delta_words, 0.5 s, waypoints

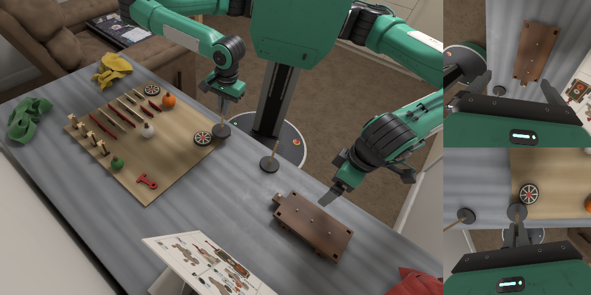R 42 580 626, 0 100 0, -85 0 53, 7. L 324 563 343, -9 99 6, -64 -1 -77, 110. Camera 724, 5 78 63, 100 -6 0

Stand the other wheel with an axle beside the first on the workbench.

R right 74 down 16 near 54 tipaway 0 close 7 L right 0
